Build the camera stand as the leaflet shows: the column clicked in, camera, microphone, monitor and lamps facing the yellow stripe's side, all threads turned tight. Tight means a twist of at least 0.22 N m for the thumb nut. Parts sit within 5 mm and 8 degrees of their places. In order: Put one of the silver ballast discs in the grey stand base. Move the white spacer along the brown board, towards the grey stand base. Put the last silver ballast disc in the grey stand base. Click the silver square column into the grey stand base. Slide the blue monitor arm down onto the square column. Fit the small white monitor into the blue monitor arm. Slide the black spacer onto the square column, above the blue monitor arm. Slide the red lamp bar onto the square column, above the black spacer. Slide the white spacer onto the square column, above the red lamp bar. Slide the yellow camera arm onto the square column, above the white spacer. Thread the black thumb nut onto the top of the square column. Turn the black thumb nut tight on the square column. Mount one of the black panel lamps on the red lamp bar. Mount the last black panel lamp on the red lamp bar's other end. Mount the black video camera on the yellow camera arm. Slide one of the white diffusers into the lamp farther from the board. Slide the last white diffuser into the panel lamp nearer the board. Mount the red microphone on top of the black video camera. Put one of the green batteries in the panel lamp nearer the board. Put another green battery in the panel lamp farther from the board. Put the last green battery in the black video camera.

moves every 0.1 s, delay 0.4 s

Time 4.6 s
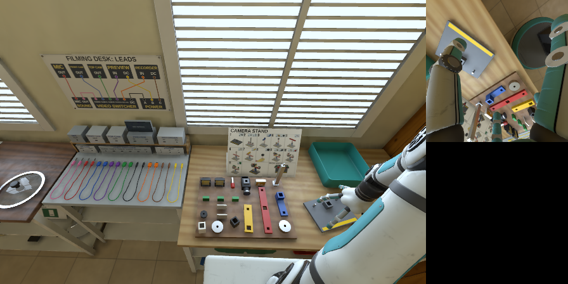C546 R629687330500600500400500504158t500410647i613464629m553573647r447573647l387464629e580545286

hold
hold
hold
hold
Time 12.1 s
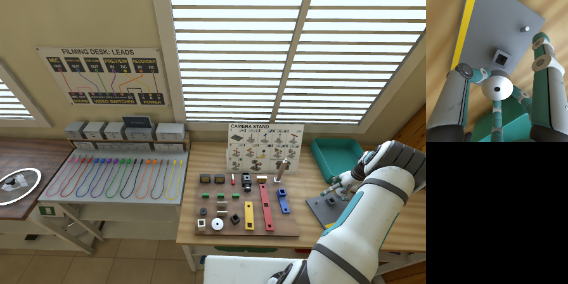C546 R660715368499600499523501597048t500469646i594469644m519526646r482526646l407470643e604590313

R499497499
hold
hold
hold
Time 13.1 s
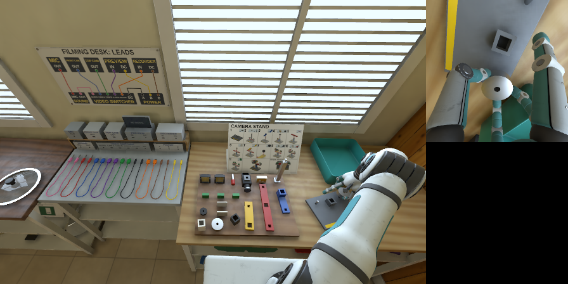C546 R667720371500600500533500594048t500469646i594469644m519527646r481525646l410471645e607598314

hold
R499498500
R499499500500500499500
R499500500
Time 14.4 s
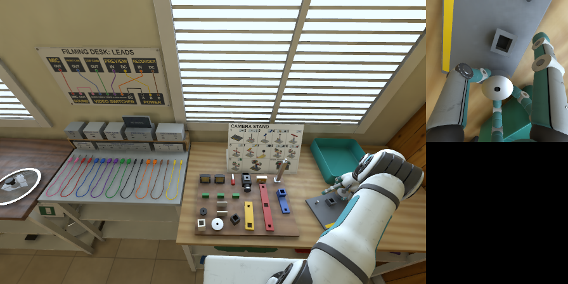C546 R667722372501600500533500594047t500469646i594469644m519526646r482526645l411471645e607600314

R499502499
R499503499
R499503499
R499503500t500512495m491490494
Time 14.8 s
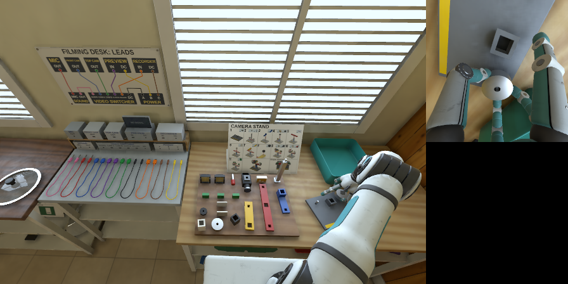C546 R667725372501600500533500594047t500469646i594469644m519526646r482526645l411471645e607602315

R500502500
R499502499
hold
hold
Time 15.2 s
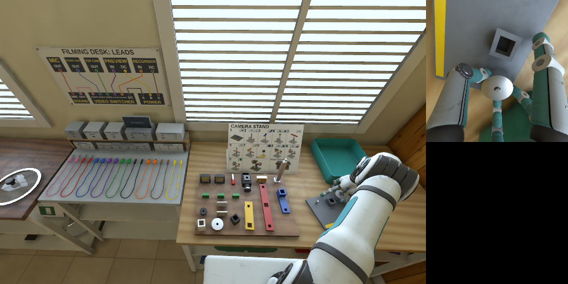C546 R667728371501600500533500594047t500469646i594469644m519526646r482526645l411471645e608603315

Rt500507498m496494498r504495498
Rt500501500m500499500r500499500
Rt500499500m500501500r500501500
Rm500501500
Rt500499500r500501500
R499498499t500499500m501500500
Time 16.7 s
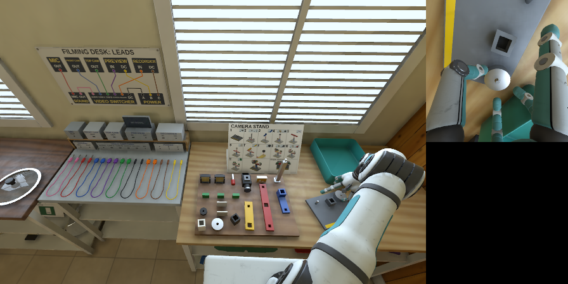C546 R667721372501600500533499594065t500460646i605466636m524533646r476533646l396466636e607598314

R492491497500499500500t500505500m498497501r503496500
R484485496500497500500t500506500r503496500
R468485493500494500500t500506500m497497501r503496500
R453488490500491500500m497496500
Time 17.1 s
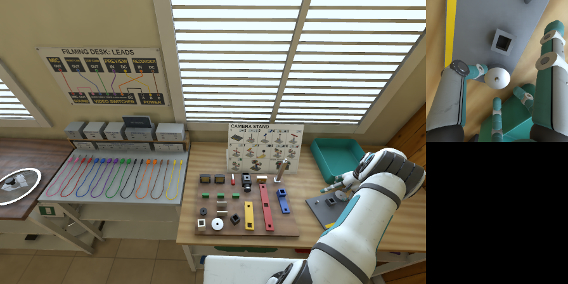C546 R667720372501600500533500594066t500459647i608465634m524533646r476533647l387464629e607598314

R442492487500488500500t500507497i499500501m496494498r504495498l501500501
R437494486499487500500t500500499i501500500m498497500r501499500l500499500
R436495486499487501500t500499500m499499500
R436496486500486501500
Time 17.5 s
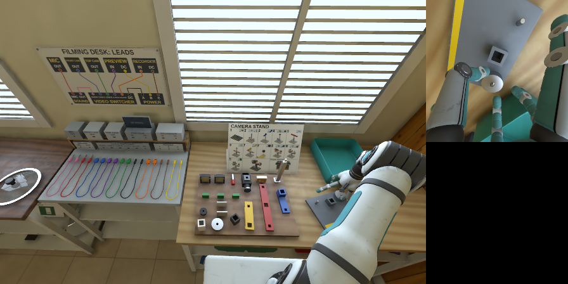C546 R660716370501600500528499596057t500465647i612464629m523531647r479529647l387464629e603589313

R436496485500485501500
R436495485500483501500l500501500
R436495486500482500500
R436496486499482500500
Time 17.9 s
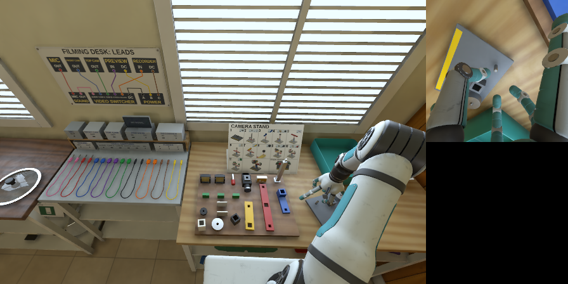C546 R630713364501600500507500600050t500467646i613463629m520527647r480527647l387463629e592573313

R437496486499481501500l497499497
R437496486500480501500
R437496485500479501500
R437496485500479501500l498499498
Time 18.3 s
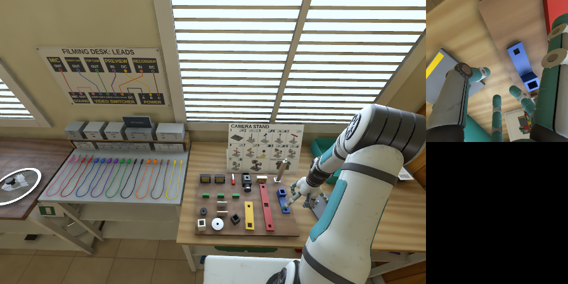C546 R602711358501600500481500598051t500467647i613463629m520527647r480527647l389464631e578562312

R437496486500478501500
R437496486500477501500
R437496486499476501500
R437496487499476501500
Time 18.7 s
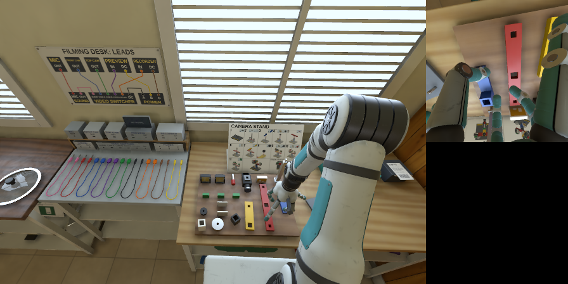C546 R574710352501600500452500588051t500467647i613463629m520527647r480527647l388464630e564555311

R437496487500475501500
R437496486500475501500
R437495486500475501500
R437496486499475501500
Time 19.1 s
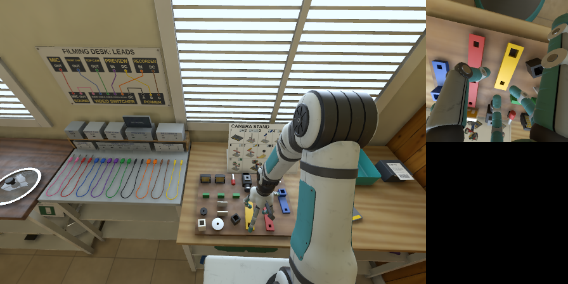C546 R550709347501600500427501569051t500467647i613463629m520527647r480527647l387463629e548551309

R437496487499475502500
R437496487500475502500
R442498488500477501500
R450502489499480501500
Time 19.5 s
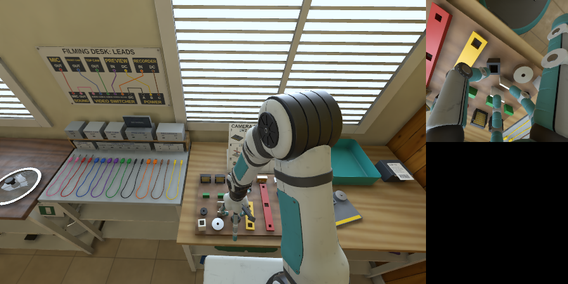C546 R519707340502600500405501532051t500467647i613463629m520527647r480527647l387463629e532549305

R466507493499486501500
R481510496500492501500
R492507499
hold
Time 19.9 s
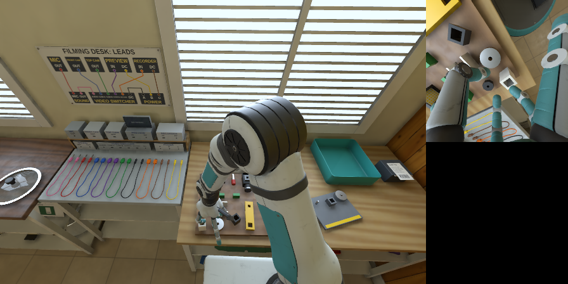C546 R493706335501600500400501496051t500467647i613463629m520527647r480527647l387463629e517550300

R501499500500500501500
hold
hold
hold
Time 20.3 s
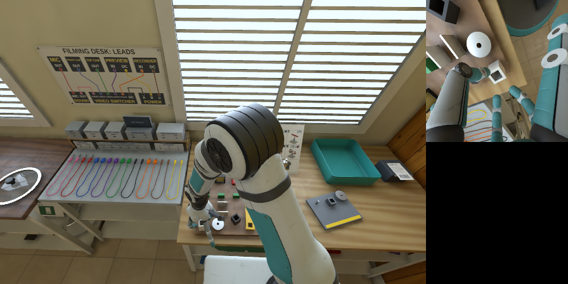C546 R485710333501600500401501486051t500467647i613463629m520527647r480527647l387463629e511554300

hold
R501500499
R502500499
hold
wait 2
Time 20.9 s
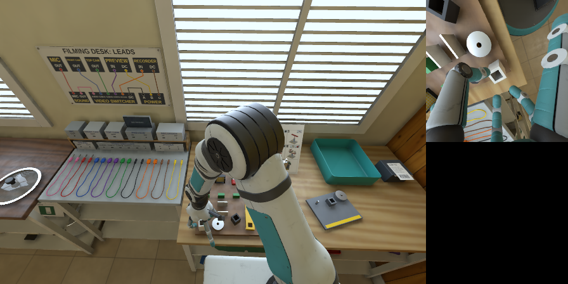C546 R485709333500600500401500485051t500467647i613463629m520527647r480527647l387463629e511554300

R501504499500503500500
R501510498500505500500
R501517498500504500500
R501521499
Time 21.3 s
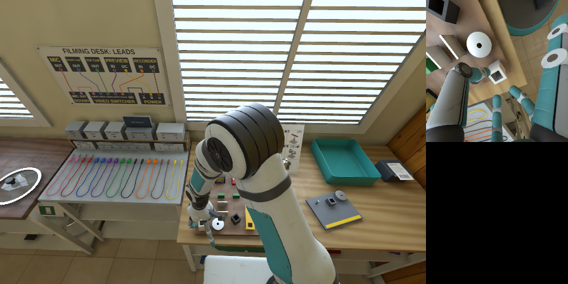C546 R485710333500600500401500486051t500467647i613463629m520527647r480527647l387463629e511554301

R501519499500501500500
R501513499
R501505499
hold
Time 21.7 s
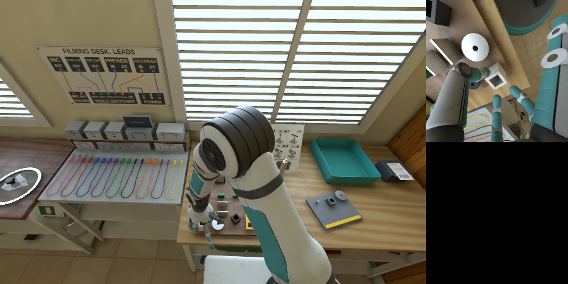C546 R485714333500600500400500491051t500467647i613463629m520527647r480527647l387463629e508557303

hold
Rt500503500m498497500r502497500
Rt500507500m496494500r504494500
Rt500510500m494492500r506492500
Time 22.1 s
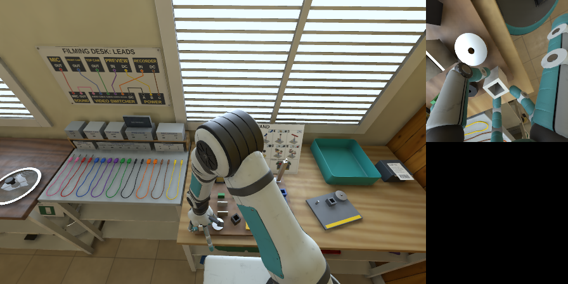C546 R485720333501600500400501492051t500467647i613463629m520527647r480527647l387463629e506561307

Rt500509500m495493500r505493500
Rt500508497i498500502m495493497r505493497l501501501
Rt500518490i496501504m490486491r510486491l504501503
Rt500528481i494502505m485479484r515479484l506502506
Rt500529480i493502506m485479484r515479484l507502506
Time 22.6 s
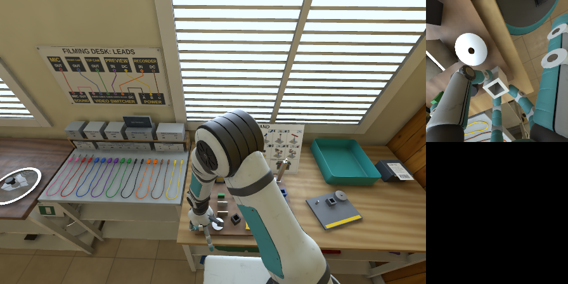C546 R485720333501600500400500492040t500473647i613463629m516523647r483523647l387463629e506561307

Rt500529481i494502505m486478485r515478485l506502504
Ri494502505l505502504
R501494499i494502505m487477485r514477485l504501503
R501483499i494502504r513477485l506502504
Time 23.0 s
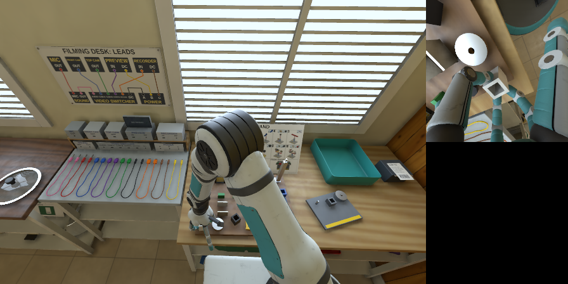C546 R485720333501600500400500492032t500476646i608465633m513520646r487520646l393465635e506561307

R505472499i497501502l503501502
R512463499500499500500
R524463499500498500500l502501501
R537470498500497500500
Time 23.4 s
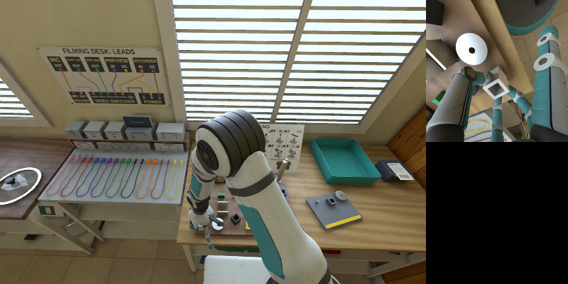C546 R485719333500600500400500492031t500477645i602467638m513520645r487520646l398467639e506561306

R548483499500497500500
R557495499500496500500m488476485r513476485l503501501
R562503499500497500500
R563507498r512476485l503501502
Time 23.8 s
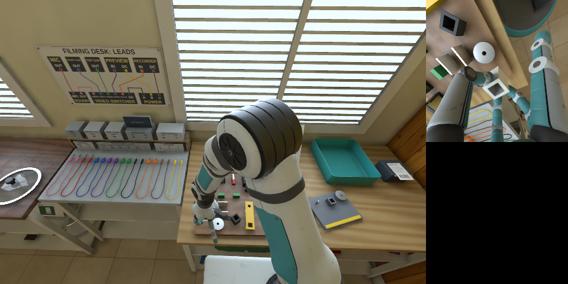C546 R493704333500600500401500489031t500477645i597469642m513520645r487520646l403468641e515550298

R563509498l504501502
R563510498
R563510498
R563509498500501499500
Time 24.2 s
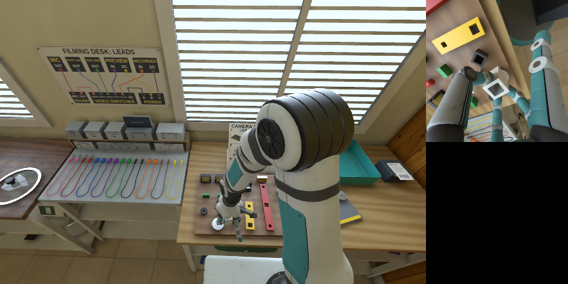C546 R517702333499600500401499485031t500476645i597469642m513520646r487520646l406470643e529545297

R564509499
R564509499
R563510498
R561510498m489476485r511475485l501500500
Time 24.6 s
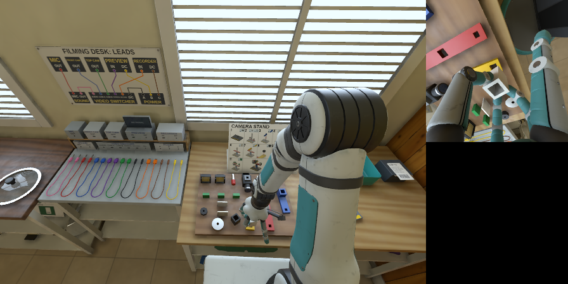C546 R544707332499600500401499485031t500476646i597469642m513520646r487520646l410471645e543546302

R553512498
R540515499
R525518500500499499500
R511519500
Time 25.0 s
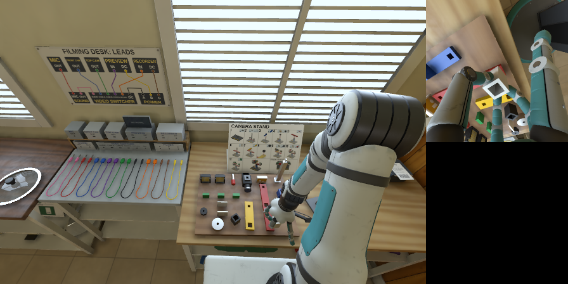C546 R568710332499600500401499486031t500476646i597469642m513520646r487520646l410471645e561550305

R503514499
R500506499m490475485
hold
hold
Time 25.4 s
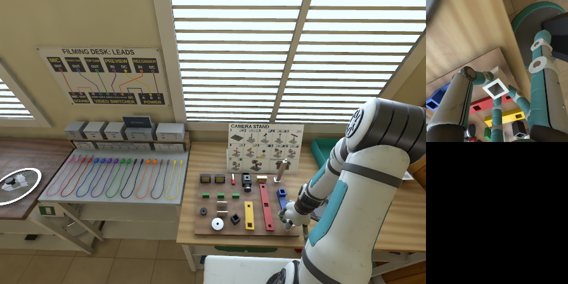C546 R586718332499600500401499485031t500476646i597469642m513520646r486520646l411471645e574556308

hold
hold
hold
hold
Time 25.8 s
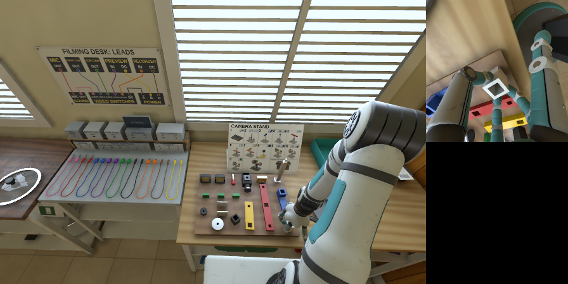C546 R586721331500600500401499485031t500476646i597469642m513519646r487519646l411471645e576559311

Rt500516492i502500499m494487494r506487494
R500498499t500501500i501500500m500499500r500499500
Rt500499500m501500500r500501500
Rm501500500
Rt500500499m500500499r499500499
R500498499t500500499m501501499r499501499l498500499
R500493499t500496500i502499499m503504500r496504500l496499498
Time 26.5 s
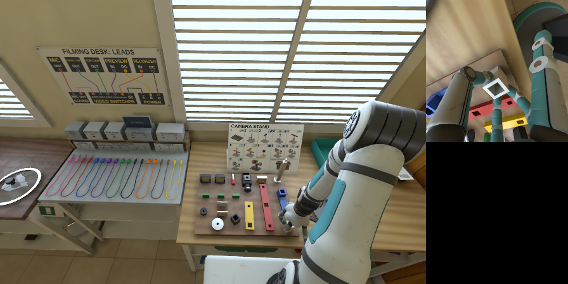C546 R586721332500600500401500485033t500475646i597469642m514520646r486520646l411471645e575559311

R500488499t500494500i509497494m505506500r494506500l486496492
R500485499i512496491r496504501l484495490
R500485499t500498500m502502500l485495490
R500490499i507498494m501501501l488496491
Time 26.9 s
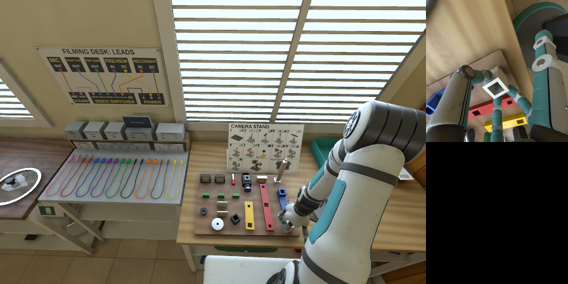C546 R586720332500600500401500485036t500473646i597469642m514521646r486521646l411471645e575559310

hold
Ri504499496l495498496
hold
R499498500t500498500m501501500r499502500
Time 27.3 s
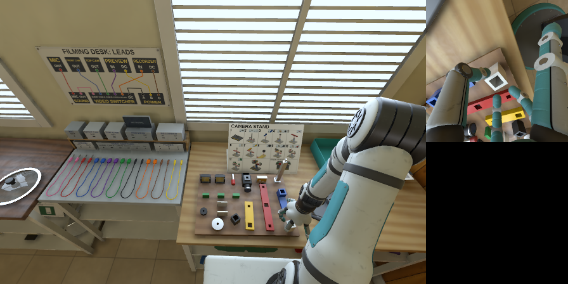C546 R586715332500600500401500485049t500467646i607466635m519526646r481526646l396466636e573554306

R494492500501501500500t500494500m503504500r497504500
R486487499501503500500t500491500i506498494m505507500r495507500
R471489499500507500500m505506500r495506500
R456493501500510500500
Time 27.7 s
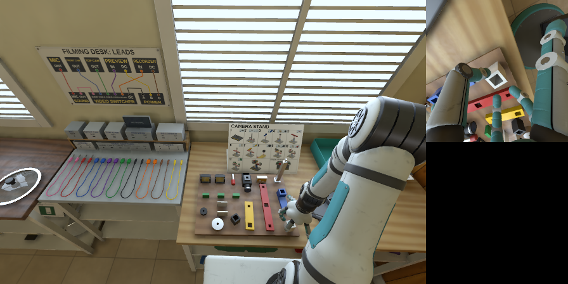C546 R586714331500600500401500485049t500468646i608465633m519527647r481526647l387463629e573554306

R445498502500511500500t500498500i504498496
R440501501500512500500
R438501501500512501500
R437501501500512501500
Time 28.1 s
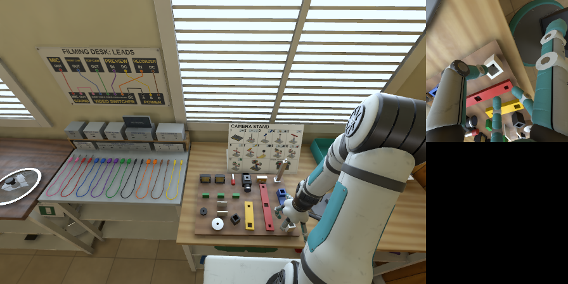C546 R579710332500600500400500491064t500460646i610465632m523532647r477532647l387463629e567550304

R437502502500512501500
R437502502500512501500
R437501501500512501500
R438502501500513501500
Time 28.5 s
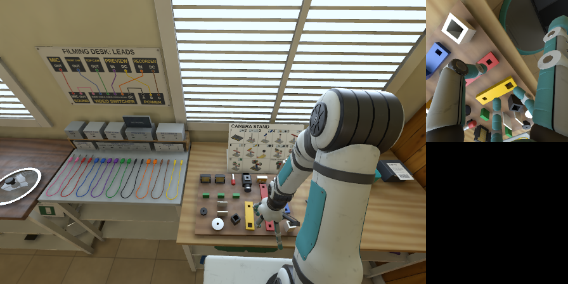C546 R554710333501600500400501508068t500458646i611464630m525534647r475534647l387463629e551549306

R444504501500513501500
R452506501500511502500
R467510501500508502500
R482512500500505501500
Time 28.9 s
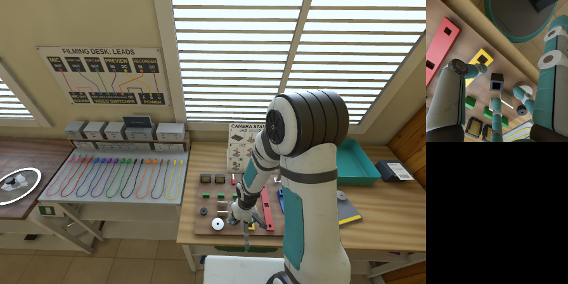C546 R530711334501600500403501524068t500458646i612463630m525534647r475534647l387463629e533550307

R493508500
hold
hold
hold
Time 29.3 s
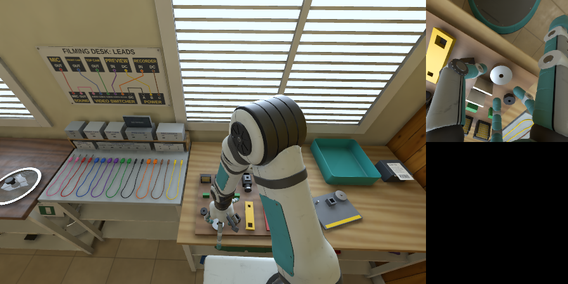C546 R506714335501600500409501542068t500458646i612463630m525534647r475534647l387463629e520554307

hold
R500506499
R500514499500499500500
R501519499500498500500
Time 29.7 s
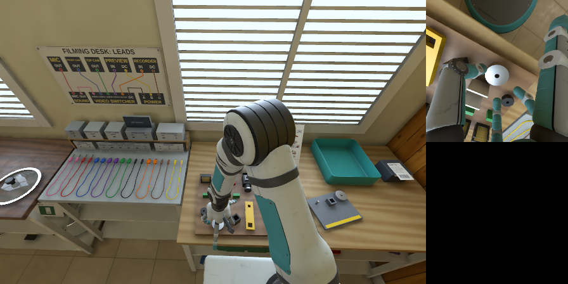C546 R504716335500600500410500544068t500458646i612463630m525534647r475534647l387463629e518556308

R501520499501497501500
R501517499
R501512499500499500500
hold
